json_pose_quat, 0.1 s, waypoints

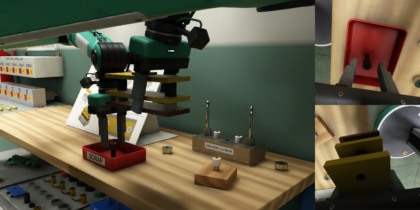R 423 -197 183, -6 25 -97, -98 -22 1, 56. L 441 26 58, 0 -1 -100, 98 21 0, 40. Base. Camera 131 -698 278, 51 84 -17, 85 -52 -1
{"right": {"position": [0.423, -0.197, 0.183], "rotation": [0.078, -0.774, 0.619, 0.103], "gripper": 0.056}, "left": {"position": [0.441, 0.026, 0.058], "rotation": [0.003, 0.629, 0.778, -0.003], "gripper": 0.040}, "base": [0.000, 0.000, 0.000]}

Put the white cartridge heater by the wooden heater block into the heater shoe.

{"right": {"position": [0.422, -0.197, 0.184], "rotation": [0.079, -0.774, 0.619, 0.102], "gripper": 0.046}, "left": {"position": [0.466, -0.016, 0.092], "gripper": 0.037}}
